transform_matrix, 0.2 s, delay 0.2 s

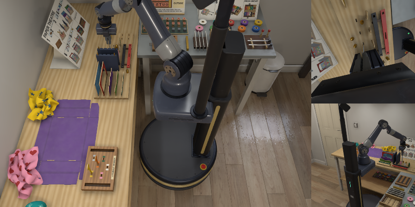R 474 -312 157, 1 0 -100, -100 -6 -1, 3. Base. Camera 104 876 1293, 4 -56 -83, -100 -7 0
matrix: 0.063 -0.998 0.009 0.474 -0.998 -0.063 0.003 -0.312 -0.002 -0.009 -1.000 0.157; gripper: 0.003
base: 0.000 0.000 0.000

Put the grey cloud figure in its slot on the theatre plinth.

matrix: 0.063 -0.998 0.007 0.472 -0.998 -0.063 0.004 -0.296 -0.004 -0.007 -1.000 0.264; gripper: 0.000
